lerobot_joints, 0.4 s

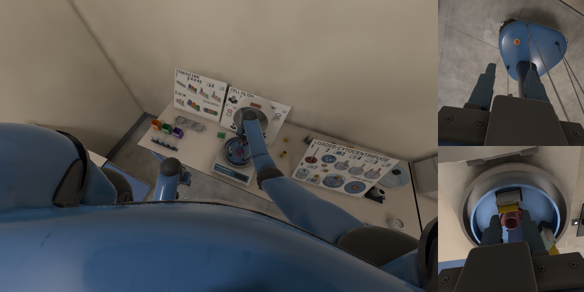R joints -19 29 63 0 -92 30, 575 -41 162, -1 0 -100, -19 -98 0, 30. L joints 3 -31 139 0 -108 1, 236 223 221, 0 0 -100, 6 -100 0, 44. Torso joints 828. Base. Camera 94 13 954, 46 10 -88, 20 -98 0
{"right_j1.pos": -19.4, "right_j2.pos": 28.9, "right_j3.pos": 62.9, "right_j4.pos": -0.1, "right_j5.pos": -92.2, "right_j6.pos": 30.3, "right_grip.pos": 32, "left_j1.pos": 2.8, "left_j2.pos": -31.3, "left_j3.pos": 139.1, "left_j4.pos": 0.0, "left_j5.pos": -108.0, "left_j6.pos": 0.7, "left_grip.pos": 47, "t1.pos": 827.6, "forward.pos": 0.0, "left.pos": 0.0, "turn_left.pos": 0.0}

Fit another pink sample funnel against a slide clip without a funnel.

{"right_j1.pos": -14.5, "right_j2.pos": 24.1, "right_j3.pos": 78.1, "right_j4.pos": -0.1, "right_j5.pos": -102.5, "right_j6.pos": 25.3, "right_grip.pos": 46, "left_j1.pos": 2.5, "left_j2.pos": -31.4, "left_j3.pos": 139.2, "left_j4.pos": 0.0, "left_j5.pos": -108.0, "left_j6.pos": 0.9, "left_grip.pos": 47, "t1.pos": 827.6, "forward.pos": 0.0, "left.pos": 0.1, "turn_left.pos": 0.0}
